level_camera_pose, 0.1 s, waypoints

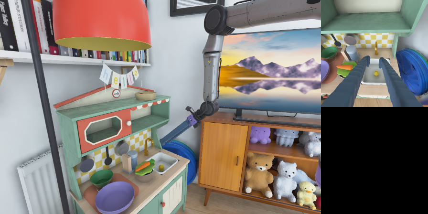R 39 494 993, -58 70 42, 68 12 73, 42. Camera 1209, 0 24 97, 100 1 0
R510624498442570542568512573042

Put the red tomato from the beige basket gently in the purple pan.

R509599497442571541566511574034
